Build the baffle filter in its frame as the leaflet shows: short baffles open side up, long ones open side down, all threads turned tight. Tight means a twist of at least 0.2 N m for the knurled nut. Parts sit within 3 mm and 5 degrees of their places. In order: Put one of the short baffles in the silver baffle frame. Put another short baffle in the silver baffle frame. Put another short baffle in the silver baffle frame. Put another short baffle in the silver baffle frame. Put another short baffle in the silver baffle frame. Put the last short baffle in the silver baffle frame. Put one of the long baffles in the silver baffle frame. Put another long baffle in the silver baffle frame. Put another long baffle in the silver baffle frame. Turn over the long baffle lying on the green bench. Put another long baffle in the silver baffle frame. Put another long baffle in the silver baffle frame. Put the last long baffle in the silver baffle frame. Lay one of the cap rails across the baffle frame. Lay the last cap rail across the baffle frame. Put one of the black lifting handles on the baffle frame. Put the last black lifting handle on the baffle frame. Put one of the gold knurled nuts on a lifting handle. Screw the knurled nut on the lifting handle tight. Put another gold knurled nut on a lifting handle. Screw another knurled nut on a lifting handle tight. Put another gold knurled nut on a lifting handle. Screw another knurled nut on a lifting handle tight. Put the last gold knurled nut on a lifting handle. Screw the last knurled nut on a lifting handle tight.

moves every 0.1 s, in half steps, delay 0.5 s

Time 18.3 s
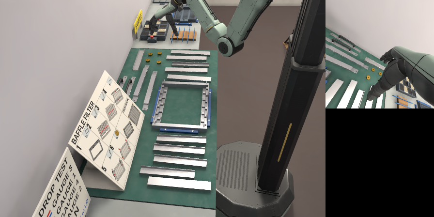C543 R494688608500600500403500526115t519487648i527625649m505626650r484626645e572676550

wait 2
Ri501500500m501500500r500488501
Ri502500500m502500500r500451492
Ri503500500m502500500r502430465
Rm502500500r503442438
Rr503474446
hold
Rr500500492
Ri500499500
R500492500t500504501i500494501m500496500
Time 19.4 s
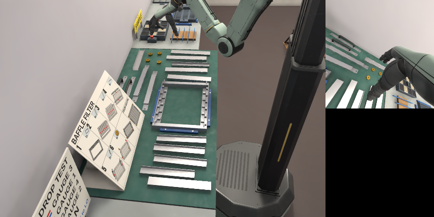C543 R494688608500600500403500526115t519487648i530625649m507626650r484561623e572676550

R500482500t500507501i500491501m500493500
R500476500t500509501i500489500m500490500
R500478500t500510500i500490500m500490500
R500486500t500510500i500490500m500489500
Rt500511500i500490500m500489500
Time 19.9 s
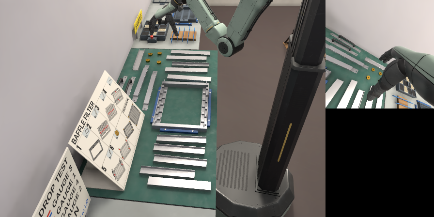C543 R494688607500600500403500526115t519487647i530624649m508626650r486548580e572676549

Rt500511500i500489500m500489500
Rt500511500i500489500m500490500
Rt500511500i500490500m500490500
Rt500510500i500490500m500489500
Rt500510500i500489500m500489500
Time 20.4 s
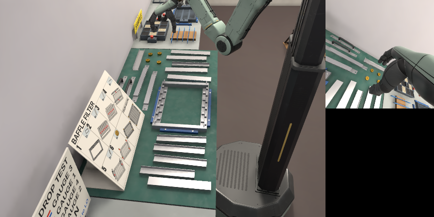C543 R494683608500600500403500526087t520502649i530607650m508610650r486548580e570675551

R500508500t500509500i500489500m500489500e500510500
R500524500t500509500i500489500m500489500e500526500
R500540500t500510500i500489500m500489500e501538498
R500546500t500510500i500494500m500489500e501542498
R500542500t500510500i500496500m500495500e501542498
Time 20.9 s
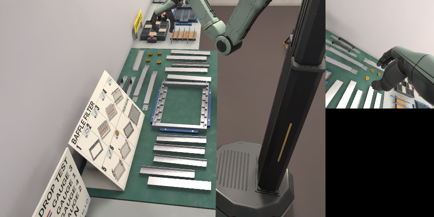C543 R494683608500600500403500526053t520519649i530589650m508592650r486548580e570675552

R500532500t500504500m500496500e498538503
R500516500t500504500e498522503
Rt500503499i500497499m500497499r500500499
Rt500502500i501500500m500500499
hold
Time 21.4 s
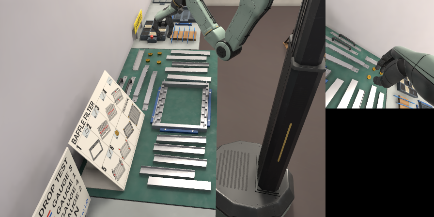C543 R494692608500600500403500525022t520534649i530574650m508575650r486548580e570683551

Ri500501500m500501500
Rm500500501
R485510507
R467520516500498500500
R446532528500494500500
R427542537500494500500
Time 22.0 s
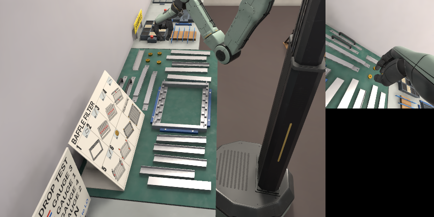C543 R494695608500600500403500526014t520539649i531573650m508573649r486548579e570688552

R417546541502494501500
R413548543502492501500
R418548542500492503500
R423546539502494504500
R427546537503496502500
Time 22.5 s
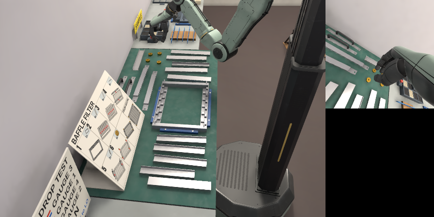C543 R485701612501600499403501523014t520539649i531573650m508573650r487548579e567686554

R437546534503496502500
R445546529502496504500
R451548524502496504500
R459550520
R474544513502498501500
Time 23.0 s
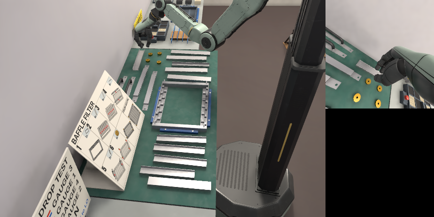C543 R462714623501600499401501516014t520539649i531573650m508573650r487548579e553677564

R487534508
R495520504
hold
hold
hold
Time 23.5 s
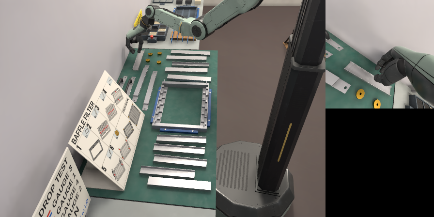C543 R449728630501600499401501513014t520539649i531573650m508573650r487548579e542665573

hold
R500502500
R500506500502500501500
R500510500
R501510498
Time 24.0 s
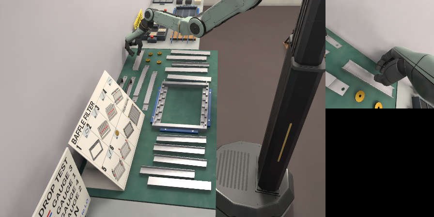C543 R448732631500600500401500512014t520539649i531573650m508573650r487548579e540663574

R500510500
R500512500
R500510500
R500510500
R500510500
R501508498
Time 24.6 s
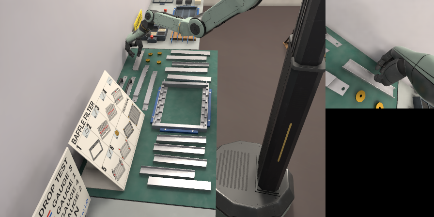C543 R448733631500600500401500512014t520539649i531573650m508573650r487548579e540663574

R501508498
R500510500
R500508500
R500508500
R500510500
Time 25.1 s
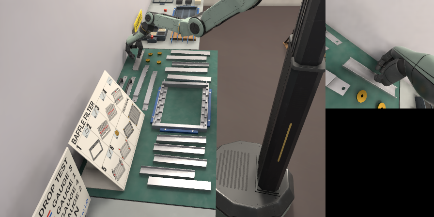C543 R448736631500600500401500512014t520539649i531573650m508573650r487548579e540662575

R500500500
hold
hold
hold
Rt499500500
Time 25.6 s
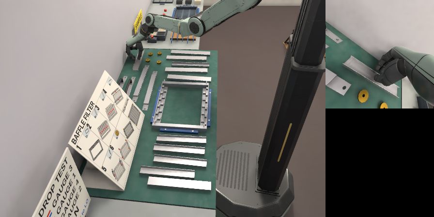C543 R448739631500600500401500512014t520539649i531573650m508573650r487548579e540662575

hold
Rt499501500m500499500
Rt500505500i500497500m500496500
Rt500506500i500495500m500495500
Rt500506500i500495500m500494500
Rt500506500i500495500m500494500
Rt500506500i500495500m500494500
Rt500503500i500495500
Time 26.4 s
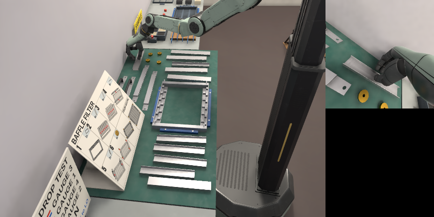C543 R448739631500600500401500512014t520539649i531573650m508572650r487548579e540662575

Rt500504498i500499499m500498498
Rt501508496i499499498m500497497r500500498
Rt501512495i499497498m500495497r500500496
Ri499497499
R500490500t501510497r500500496
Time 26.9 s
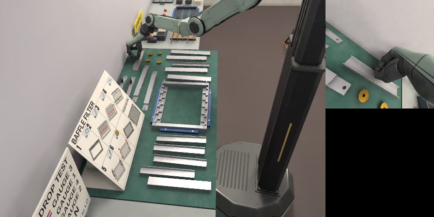C543 R448739631500600500401500512000t520546650i531566650m508565651r487548579e540662575

R500478500r500500497
R503458495499494502500r500500497
R510438490499484502500r500501497
R519434480500468500500
R530446465500450500500r500501497
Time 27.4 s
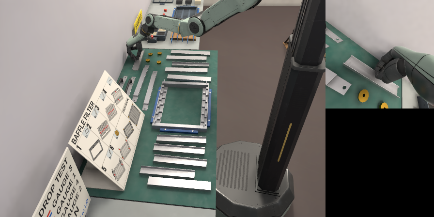C543 R448739631500600500401500512000t520548648i531565649m509564650r487548576e540662575

R535466458498440499500
R537480458498436499500r500501498
R539490459498434499500
R537496458498434499500r500502499
R537498458497436498500
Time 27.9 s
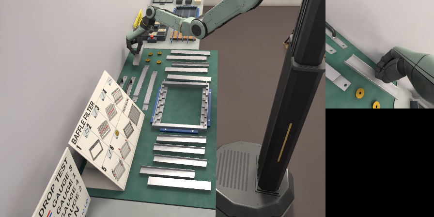C543 R450727629499600501400499499000t520548648i530565650m509564650r486549571e543665574

R537498458498438496500
R532500462500444497500
R529500466498452499500
R523498475497462498500
R516498482498472499500
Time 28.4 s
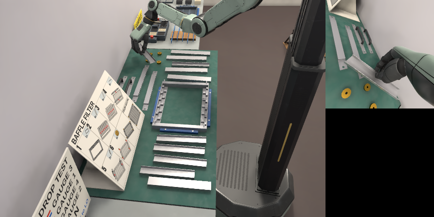C543 R460721617498600501418499443000t520548648i530565650m509564650r486551568e543663576

R508500489498484499500
R503500495
hold
hold
hold
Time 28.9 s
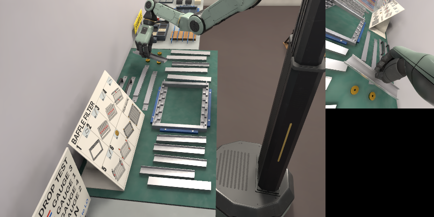C543 R469721607499600500455499411000t520548648i530565650m509564650r486552568e540661577

B499500500
B494500500
B484500500
B474500500
B464500500
R506496499502500501500 B456500500
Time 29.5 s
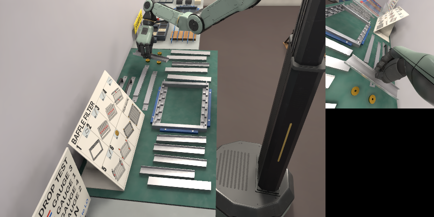C543 R470721606499600499461499408000t520548648i530565650m509564650r486552568e539660577

B450500500
B446500500
B444500500
B443500500
B444500500
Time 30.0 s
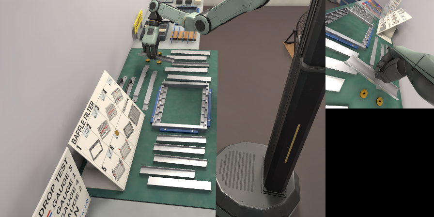C543 R480722603500600499461499408000t520548648i530565650m509564650r486552568e550660574

B448500500
B453500500
B460500500
B469500500
B479500500
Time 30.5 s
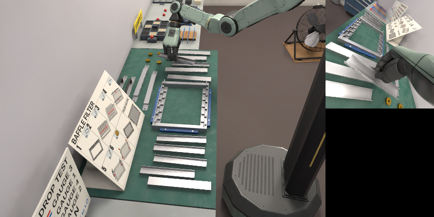C543 R510722596500600499461499408000t520548648i530565650m509564650r486552568e579660566

B490500500
hold
hold
hold
hold
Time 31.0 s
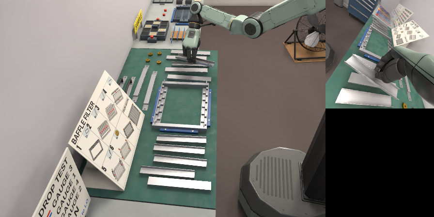C543 R534721589499600500461499408000t520548648i530565650m509564650r486552568e602660560

R501496496
R490496476500496500500
R476494451500490500500
R462496422501484498500
R455498402501482498500
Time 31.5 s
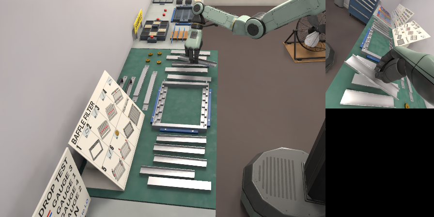C543 R535722589500600499461499408000t520548648i530565650m509564650r486552568e605660560

R453500390500480500500
R453502393499480502500
R459508409500484500500
R468514428500486500500
R478522452499490502500
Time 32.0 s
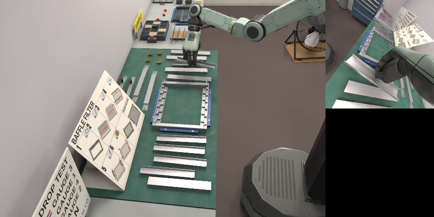C543 R531721578500600500468500405000t520548648i530565650m509564650r486552568e602662554

R489524475
R496514492t500509497m499495497r500500499
hold
R500500500500500500500
hold
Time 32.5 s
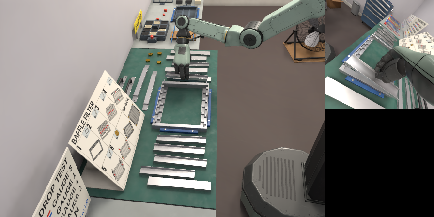C543 R519723552500600501484501401000t520548648i530565650m509564650r486552568e594662542

hold
hold
R503502500502490497500
R503508495505482493500
R501518496503488495500
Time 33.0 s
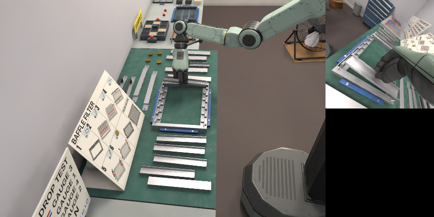C543 R517726549500600500486500401000t520548648i530565650m508563649r486552567e593661541

R500526497
R500526500
R502522501
R500518500
R498514499
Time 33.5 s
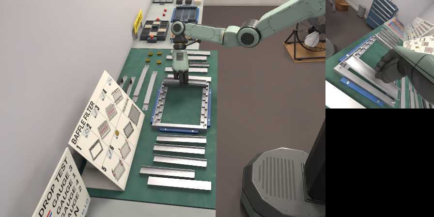C543 R518727548502600502493502400000t520548648i530565650m508563649r486552567e590659541

R500512500
R500512500
R500514500
R500514500
R500508500
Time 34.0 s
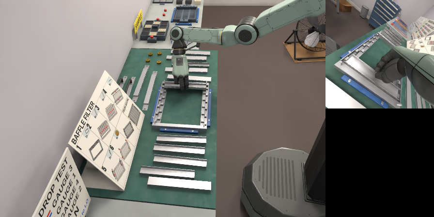C543 R518734548503600502494502400000t520548648i530565650m508563649r486552567e588656541

R500504500
hold
hold
hold
hold
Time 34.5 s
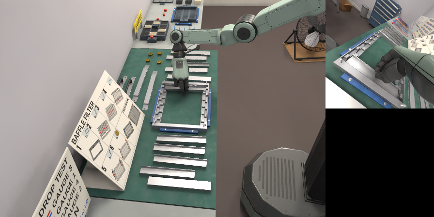C543 R518738548503600502495502400000t520548648i530565650m508563649r486552567e586654542

hold
Rt500505499i500498499m500498499
Rt501500500i500499500m500499500
Rt500499500i500501500m500501500
hold
R500494500t500500499i500502500m500501500
R501484498t500499500m500502500
R500468490t500495500i500505500m500505500r500500501
R499458474t500494500i500505500m500507500r500498506
R494464439500502500500r500497508
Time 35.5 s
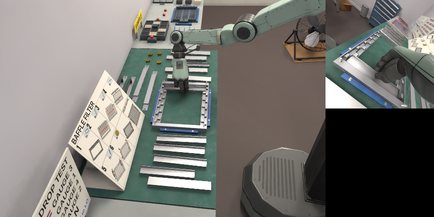C543 R518738548503600502494502400000t520546649i531566650m508564650r486552567e586653542

R491478405r500497508
R490490387498502499500r500499506
R490496383497504500500m500501500r500500504
R490500383r500500503
R490500383499504502500
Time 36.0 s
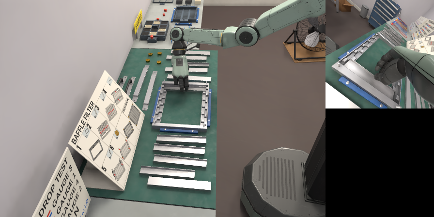C543 R517732545503600502494503400009t520542649i531571650m508569649r487551569e589659539

R489500384
R490502383497504500500
R487500383
R489500384498504503500
R489500384498504503500
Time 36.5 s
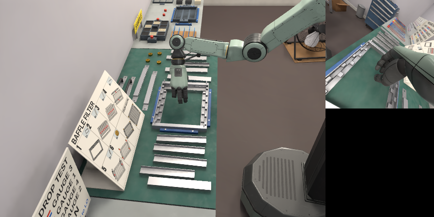C543 R515729515503600502492502400013t520540648i531572650m508573650r487548579e594668524

R492500384
R490500383498504503500
R489500384
R490500387499504502500
R489500391
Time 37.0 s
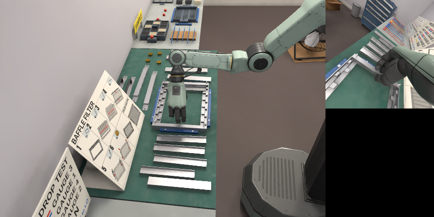C543 R511729483502600502488502401013t520540648i531572650m508573650r487548580e595671509

R491502405496502502500
R491502423
R494508447499502502500
R495512469
R498510486
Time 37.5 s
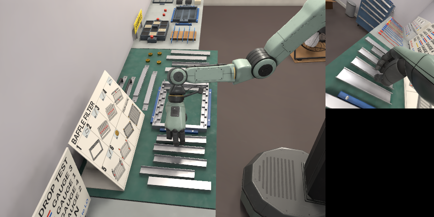C543 R509729450501600501485501401013t520540648i531572650m508573650r487548580e592668495

hold
hold
hold
hold
R499510502499502502500
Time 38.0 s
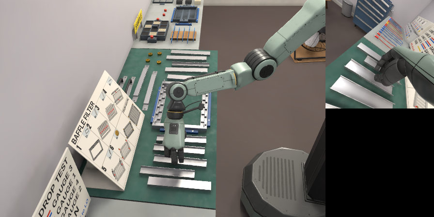C543 R507731431501600501483501401013t520540648i531572650m508573650r487548580e588662486

R498520503
R499524504
R499522502
R500524500
R500522500
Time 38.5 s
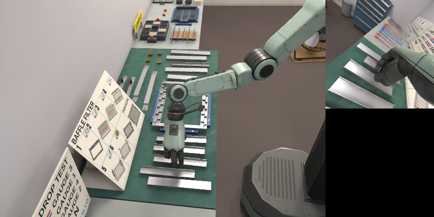C543 R507731431500600500483500401013t520540648i531572650m508573650r487548580e588662486

R500512500
Rm500501501
Rm500502501
hold
Rt499501500i500499500m500500501
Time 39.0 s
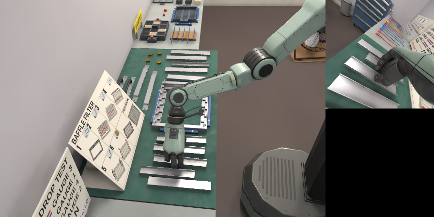C543 R506738431500600500483500402013t520540648i531572650m508573650r487548580e587661486

Rt499504500i500495500m500497501
hold
Rt500504500i500495500m500502500
Rt500504500i500499500
Rt500504500m500503500
Rt500504500i500501500
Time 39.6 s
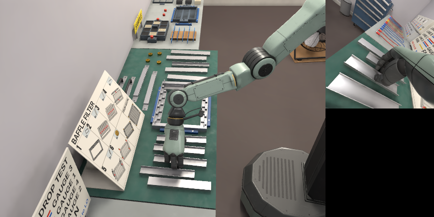C543 R506739431499600499483499402011t520541648i531572650m508571649r487548580e587661486

Rt500504500
Rt500501499i500497499m500501500
Rt501505498i499495499m500498500r500501498
Rt501508497i499493498m500496499r500500496
hold
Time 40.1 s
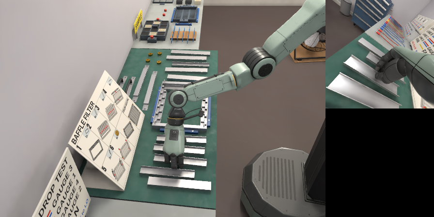C543 R506739431500600499483499402003t519547648i531568650m508570649r487548580e587661486

Rr500500496
Rr500500497
Rr500500497
Rr500501497
R500498500
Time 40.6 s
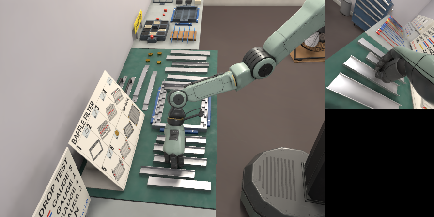C543 R506739431500600499483499402000t520550648i531566650m508568649r487549577e587661486

R500488500r500501497
R500472503
R503452517r500501497
R503440537
R505442570
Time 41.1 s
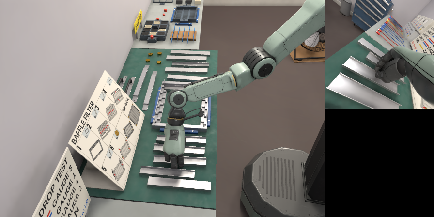C543 R506739431500600499483499402000t520550648i531566650m508568649r487549572e587661486

R508452599r500501499
R510468613500498500500
R510480617
R511488619
R511494619502498497500
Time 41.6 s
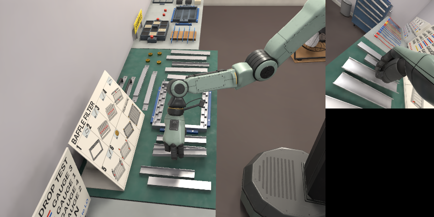C543 R507728437499600500483499402000t519550648i531566650m508568649r487551568e590665488

R510498620
R509500622
R509500622501498498500
R510500620
R510500620
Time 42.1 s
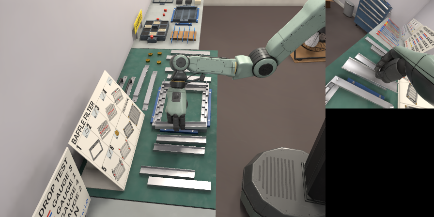C543 R510721468498600499483499401000t519550648i531566650m508568649r486551567e596672502

R510500620
R510506617501498498500
R509512612
R509522595
R507528573
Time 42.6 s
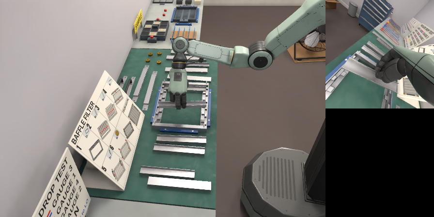C543 R513721502499600499485499401000t519550648i531566650m508568649r486551567e597673516

R505532545
R502528521
R501518506
hold
hold
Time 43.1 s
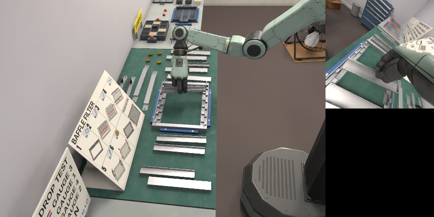C543 R516725531500600499486499401000t519550648i531566650m508568649r486551567e595668531

hold
hold
R501504496510510500500
R499510492520520499500
R500518493516516499500
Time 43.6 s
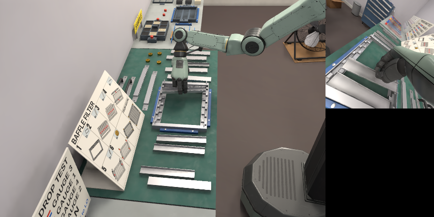C543 R516730536500600500486500401000t519550648i531566650m508568649r486551567e594666534

R500520497
R499518502
R499516502
R500514500i499496499m499496499
R501514498
R500512500
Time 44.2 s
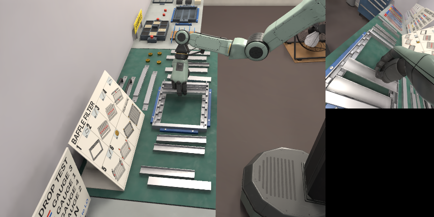C543 R516732535501600509476509403000t519550648i531566650m508568649r486551567e598670530

R500514500
R500512500
R500506500
hold
hold
